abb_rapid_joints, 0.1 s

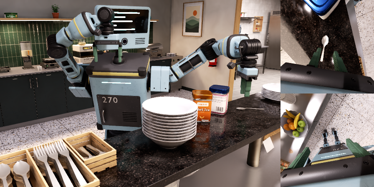R joints 148 7 -70 82 -49 115 -88, 299 4 220, 0 0 -100, 0 -100 0, 110. L joints 27 127 -17 77 -55 94 -102, 308 654 79, -2 2 -100, -99 -13 1, 36. Torso joints 473. Camera 1451 343 383, -95 -15 -27, -15 99 0
T_ROB_R: MoveAbsJ [148.3,7.4,-70.0,82.0,-49.0,115.2,-88.4], vmax, fine, tool0;
T_ROB_R: g_MoveTo 110.0;
T_ROB_L: MoveAbsJ [27.4,126.9,-16.7,77.5,-54.9,94.4,-102.4], vmax, fine, tool0;
T_ROB_L: g_MoveTo 36.5;
Set_torso [473.4];

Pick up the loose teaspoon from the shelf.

T_ROB_R: MoveAbsJ [148.3,7.5,-69.9,82.1,-48.9,115.2,-88.3], vmax, fine, tool0;
T_ROB_L: MoveAbsJ [26.8,124.6,-20.0,78.6,-55.4,89.4,-100.0], vmax, fine, tool0;
